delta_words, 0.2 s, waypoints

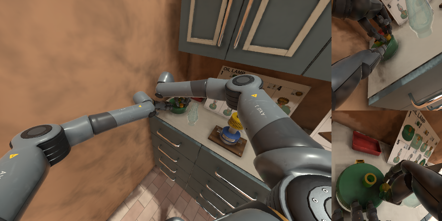R 104 460 594, 3 100 2, 97 -4 23, 27, tips 16 25 123, 26 69 124, 6 68 124, -13 40 59. L -26 507 536, 7 99 9, -62 11 -78, 29, tips 58 -103 74, 34 -144 95, 6 -153 101, -22 -144 97. Base. Head -16 41. Camera 533, 0 66 75, 100 0 0

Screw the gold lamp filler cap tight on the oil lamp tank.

R left 1 down 2 near 1 ccw 26 open 7t500496500i500503500m500504500r500500506 L left 3 down 13 near 2 tipnear 3 tipleft 2 close 15t500500500i500500501m500519517r500500499 B500500500
